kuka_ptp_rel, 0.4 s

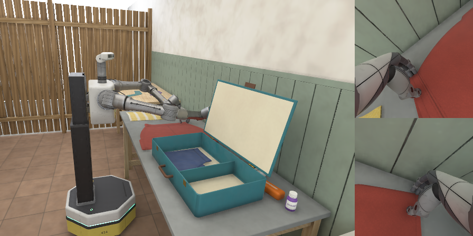R joints 73 42 -79 58 55 -55 64, 877 -330 17, 0 0 -100, 94 -35 0, 44, tips 14 21 134, 25 81 135, 6 81 135, -11 82 131. L joints 80 42 -92 93 47 -59 86, 757 93 17, 0 0 -100, -100 1 0, 44, tips 14 -20 134, 25 -81 135, 6 -81 135, -11 -82 131. Torso joints 603. Base. Camera -25 -1741 685, 34 89 -30, 94 -35 5

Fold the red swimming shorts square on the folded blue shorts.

R: PTP_REL {A1 -0.10, A2 -0.24, A3 -0.01, A4 -0.35, A5 0.00, A6 0.14, A7 -0.10}
R: GRIP(43.5)
R: SET_thumb({thumb_x 1.0, thumb_y 1.6, thumb_z -0.3})
R: SET_index({index_x 0.0, index_y -1.6, index_z 0.0})
R: SET_middle({middle_x 0.0, middle_y -1.3, middle_z 0.5})
R: SET_ring({ring_x 0.0, ring_y -1.9, ring_z 0.0})
L: PTP_REL {A1 -0.20, A2 -0.20, A3 -0.03, A4 -0.23, A5 -0.14, A6 0.09, A7 0.02}
L: GRIP(43.1)
L: SET_thumb({thumb_x 0.8, thumb_y -2.3, thumb_z 0.0})
L: SET_index({index_x 0.0, index_y 1.6, index_z 0.0})
L: SET_middle({middle_x 0.0, middle_y 2.7, middle_z 0.4})
L: SET_ring({ring_x 0.0, ring_y 1.9, ring_z 0.0})
